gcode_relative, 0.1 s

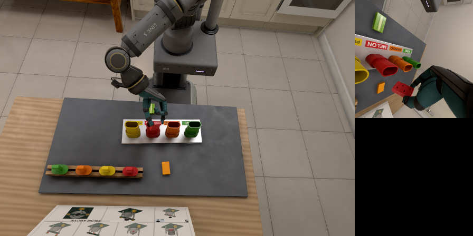R 520 -67 168, 80 14 -59, -37 88 -30, 13, tips 13 21 104, 12 55 106, 5 37 59. Base. Camera 805 -59 782, -44 8 -90, -2 100 10

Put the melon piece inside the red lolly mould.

G91 G1 X-5.6 Y-2.8 Z-2.3 A3.9 B-0.4 C-3.6 S0.0
